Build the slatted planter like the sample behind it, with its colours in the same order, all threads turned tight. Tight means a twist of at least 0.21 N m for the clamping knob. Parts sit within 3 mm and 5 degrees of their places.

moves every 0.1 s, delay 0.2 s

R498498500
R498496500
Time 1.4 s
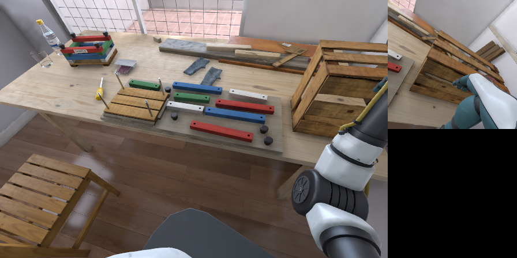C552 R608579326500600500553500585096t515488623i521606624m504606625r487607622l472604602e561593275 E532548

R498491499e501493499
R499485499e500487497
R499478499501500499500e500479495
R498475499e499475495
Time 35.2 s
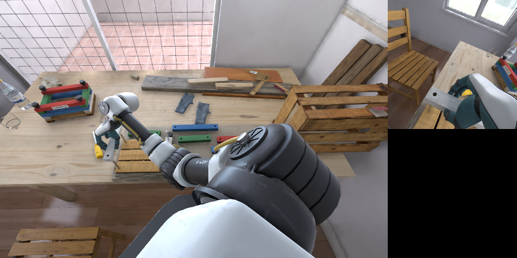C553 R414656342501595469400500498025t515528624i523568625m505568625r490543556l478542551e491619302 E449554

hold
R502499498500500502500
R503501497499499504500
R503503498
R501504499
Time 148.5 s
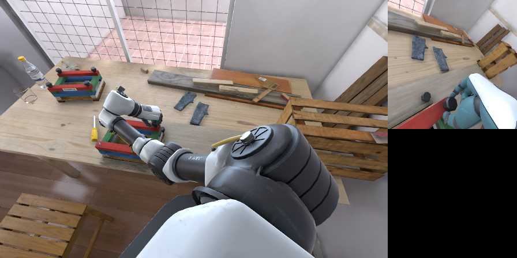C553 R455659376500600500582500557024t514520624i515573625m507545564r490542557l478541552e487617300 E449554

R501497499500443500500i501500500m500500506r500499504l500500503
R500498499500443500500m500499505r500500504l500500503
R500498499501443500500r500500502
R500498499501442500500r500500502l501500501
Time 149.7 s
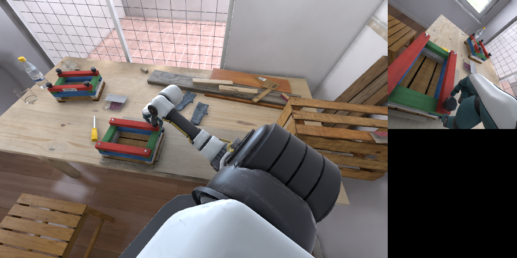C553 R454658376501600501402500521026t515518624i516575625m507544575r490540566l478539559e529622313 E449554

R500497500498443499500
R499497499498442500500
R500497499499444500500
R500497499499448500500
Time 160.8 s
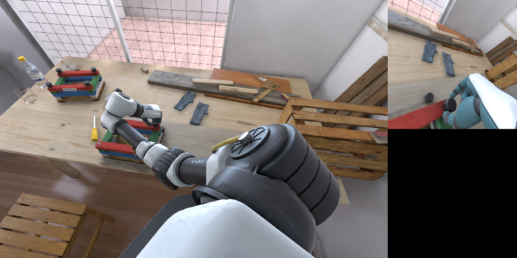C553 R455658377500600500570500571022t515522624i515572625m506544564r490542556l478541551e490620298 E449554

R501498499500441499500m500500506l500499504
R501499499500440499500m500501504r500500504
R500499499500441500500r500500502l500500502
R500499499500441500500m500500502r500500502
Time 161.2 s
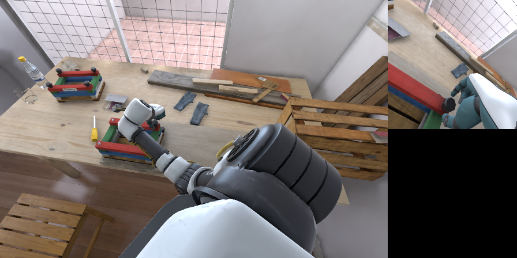C553 R455658377501600500497500600025t514519624i515575625m506543572r490541563l478540557e506628293 E449554

R499498499500442500500r500500502l501500502
R499499499499443500500
R500499498499442500500
R500499499499442500500
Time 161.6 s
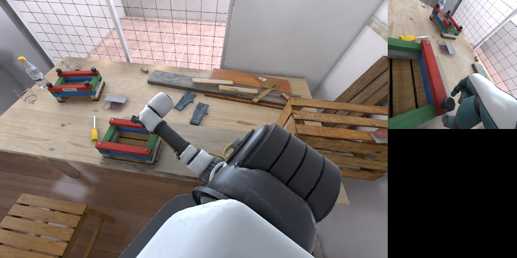C553 R454658377501600501427500569025t514519624i515575625m506543574r490541566l478539559e523627302 E449554

R500499499499443500500
R499499499498443500500
R500498499498443500500
R500498500498442500500
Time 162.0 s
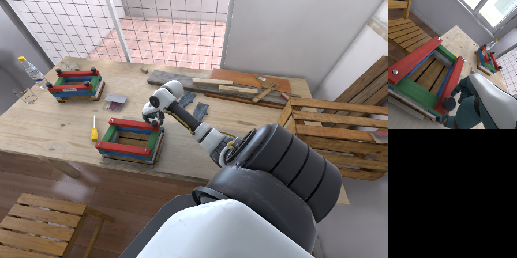C553 R454658377501600502400501498025t514519624i515575625m506543574r490541566l479540559e527619318 E449554

R500498499498443500500
R499498499499445500500
R500497498499458500500
R500496497499477499500
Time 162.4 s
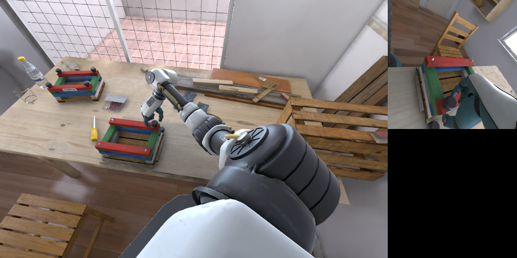C553 R454659377500600501429501429025t514519624i515575625m506543574r490541566l479540559e509608328 E449554

hold
hold
hold
hold
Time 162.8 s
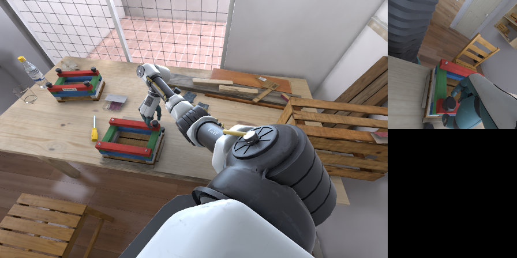C553 R455658377500600500445500416025t514519624i515575625m506543574r490541566l479540559e502604330 E449554

hold
R499499498
hold
hold
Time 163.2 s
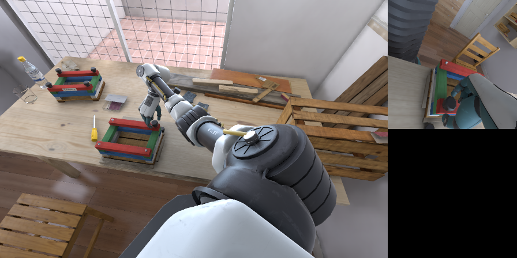C553 R454658377501600500445500416025t514519624i515575625m506543574r490541566l479540559e502603330 E449554

hold
R500498498500501501500t500505500i500490500
R500498498500503500500
R501498498500506500500i500496500
R501498498501511500500t500504500i500501500
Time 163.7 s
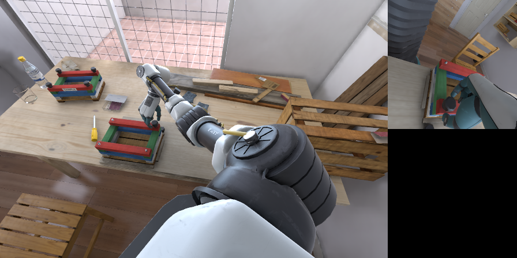C553 R454658377500600500444500417019t515522624i515569625m506543574r490541566l479540559e502604330 E449554

R502499499501527500500
R501499499501544500500t500504500
R501499498500555501500t502511497i502487497m500500499r500500499
R500497497500558501500t503523493i504474492m500500497r500500497l500500498
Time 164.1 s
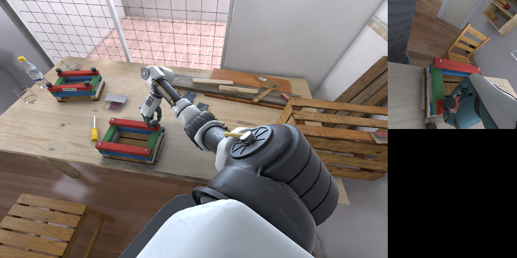C553 R455659377501600501419502441016t515526624i515570625m506543574r490541566l479540559e514611326 E449554

R500497498500558501500t504530488i505467487
R499497498501557501500t504526490i505470488m500500497r500500497l501500497
R499497498501556501500t504525491i503472490m500500497r500500497l501501498
R499497499501556501500t503523492i504475491m500500497l501501498
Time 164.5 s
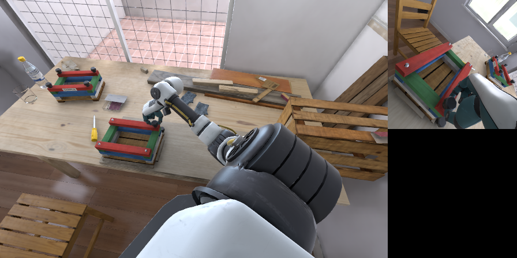C553 R454659376501600499401501514011t514528624i515567625m506543571r490541563l478540557e529621315 E449554

R499497499501557500500t503519494i504479493m500500497r500500497l500501498
R499497499501558500500t502516496i503482495m500500497l500500498
R499497499501560500500t502512497i502486496m500500497r500501497l500500498
R499497499501560499500t502510498i502488497m500500497r500501497l500501498
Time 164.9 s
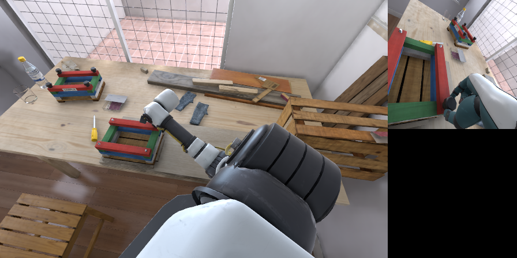C553 R454659377500600499439501579012t514528624i515567625m507544567r490541560l478541554e521628300 E449554

R499498499501560499500t502508498i501490498m500500497l500501498
R499498499501559499500m500501498r500501498
R499498499501559499500t502509498
R499498499500559499500t502508498i501491497m500501499r500501499
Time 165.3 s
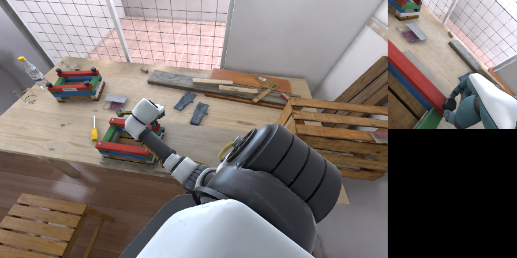C553 R454659377499600500514501599013t514527624i515567626m507544564r490542557l478542552e503627293 E449554

R499498499500559499500
R499497499500559499500t502509498
R499497499500544499500t503512497i502488497
R500496499500522499500t503518495i503482495
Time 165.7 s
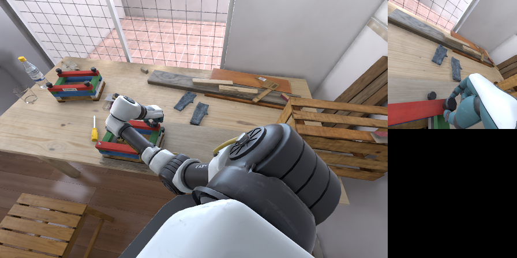C553 R454659377499600500581501559014t514527624i515567625m507545563r490542556l478542551e487617301 E449554

Rt504519494i504480494
Ri503480494
Ri502481494
R499497499t502512497i501488497
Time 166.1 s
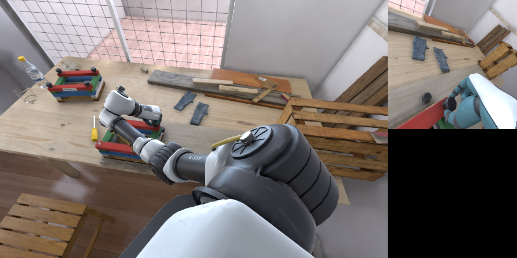C553 R455659377500600500591500542013t515527624i516566625m507545563r490542556l478542551e484614304 E449554

R499497499500498500500t500503499i501497499
R500497499500495500500t499498500i501501500
R500497499500490500500t500496500i501503500
R500498498500482500500t500493500i501506500m500500501r500500501l500500501
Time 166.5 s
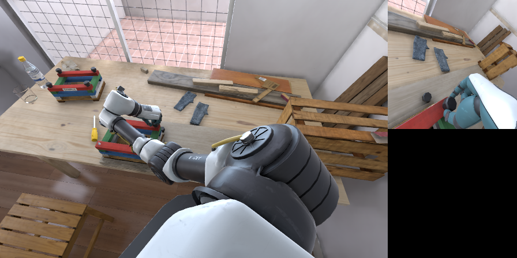C553 R454659377500600500590500545015t515526624i515568625m507545563r490542556l478542551e484614304 E449554

R500499498500465500500t500493500i500507500m500499505r500500503
R501499498500450500500t500496500i499504500m500499506r500499503l501498505
R501499498500442499500m500500506r500498507l500499503
R501498498501440499500m500500506l500499502
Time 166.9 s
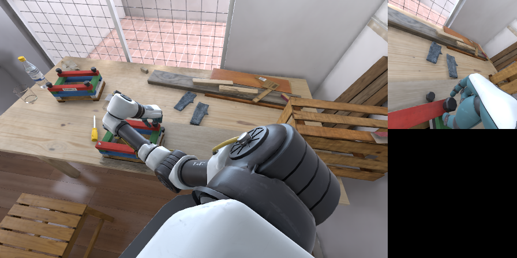C553 R454659377500600500563501578025t514519624i516575625m507544567r490542558l478541553e492621297 E449554

R501498499501440500500m500500505r500500504l501498503
R501499499500440500500r500500502
R500499499500440500500r500500502
R499499499500440500500l500500501
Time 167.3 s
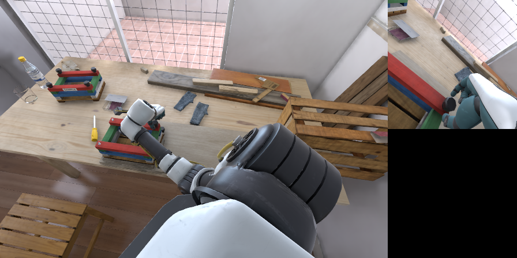C553 R455658377501600500487500599025t514519624i515575625m507544573r490541564l479538557e509629293 E449554

R499498498499441500500m500500501l500501501
R500499498499442500500
R500499499499443500500l500501501
R500499499499443500500
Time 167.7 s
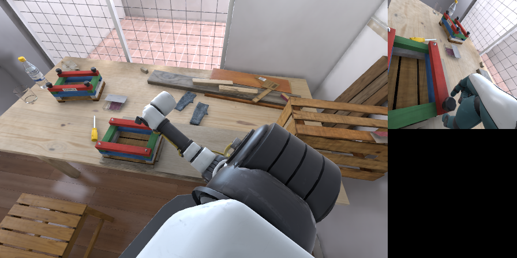C553 R454658377501600501420500559025t514519624i515575625m507544574r490540566l479539559e525626304 E449554

R500498499498443500500
R500498499498443500500
R500498500498442500500
R500498500499441500500
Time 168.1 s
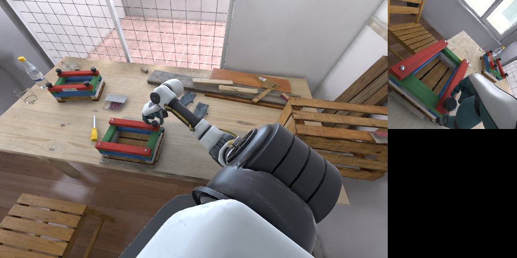C553 R454659376501600501401501487025t514519624i515575625m507544574r490540566l479539559e526618319 E449554

R499497499499444500500
R499497498499448500500
R500497497499459500500
R501497497499476499500
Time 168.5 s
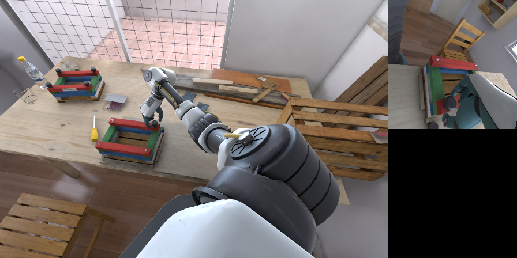C553 R454659377500600501437501422025t514519624i515575625m507544574r490540566l479539559e506606329 E449554

hold
hold
hold
hold
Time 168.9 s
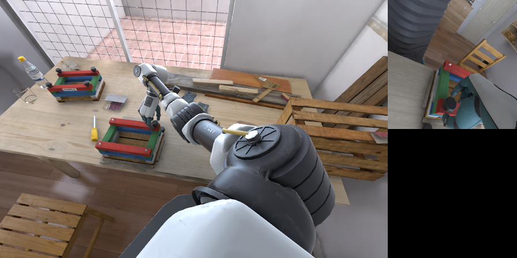C553 R455659376500600500455500411025t514519624i515575625m507544574r490540566l479539559e499601331 E449554

hold
R499498498500502500500t501509501i500495500
R499498498500503500500
R500498499501506500500t500504500i500495500
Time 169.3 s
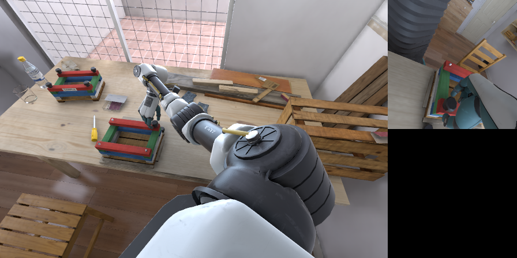C553 R454658376501600500454500411023t515521624i515574625m507544574r490540566l479539559e498601331 E449554

R500498499501511500500t500499500i500495500
R501498498500525501500t500504499i500497499
R501498499500540501500t501515497i501488497m500500498r500500498l500500499
R502499498500550501500t502525492i503478493m500500497r500500497l500500497
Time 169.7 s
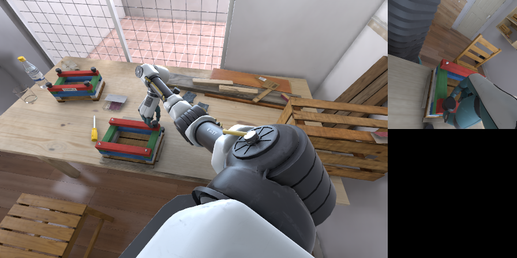C553 R454658377501600501440501420017t515525625i515569626m507544574r490540566l479539559e504605329 E449554

R501498497500555500500t505528490i504475491m500500497l501500497
R500498497500556501500t505524492i504476492m500500497r500500497
R499498497501557501500i504478493m500500497r500500497l501501498
R499498497501557501500t505522493i503479493m500500497l500500498
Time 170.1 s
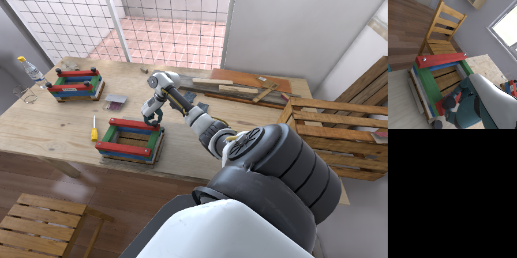C553 R454659377501600500402501479012t513528624i515567625m507544571r490540563l479539556e524616321 E449554

R499498497501557501500t505520494i502481494m500500497r500500497l500500498
R498498498501557501500t505519495i502483495m500500497l500500498
R498498498501557500500t505517495i502484496m500500497r500501497l500501498
R498498499501557500500t505516495i502486496m500500497l500501498
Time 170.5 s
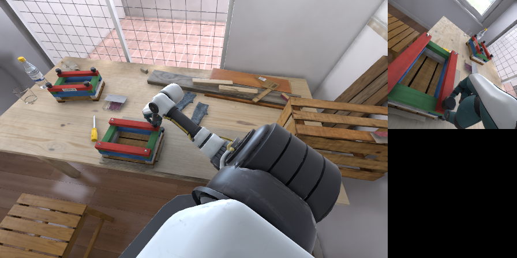C553 R454659377500600500415500552013t513528624i515567625m507544567r490540559l479540554e527625307 E449554

R498498499501557500500t505516496m500500497
R498498499501557500500t504515496i502487497m500501498r499501499l500501499
R497498499501557500500t504516496r499501499l500501499
R497498500501556500500
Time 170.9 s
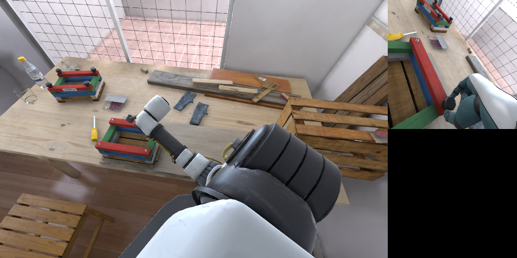C553 R455659377500600500475500597014t514527624i515567625m507544563r490541557l478541552e512629294 E449554

R497498500501556499500i502487496r500501499
R498498500500557499500
R498498500500557499500t505514497i502488497
R498497500500556500500t505515496i502487497
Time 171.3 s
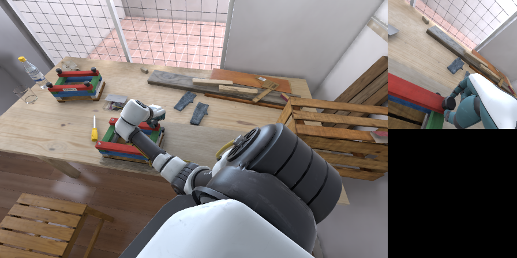C553 R455659377500600500549500587014t514527624i515567625m507545563r490542556l478542551e495624295 E449554

R498497500501555500500t505517495i502486496
R499497500501540499500
R500497501500520499500t505516496
hold
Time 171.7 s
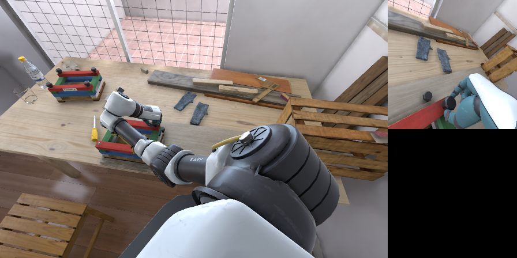C553 R454659376500600501593500536014t514528624i515568625m507545563r490543556l478542551e483612305 E449554

hold
R500498499
R500498499
hold
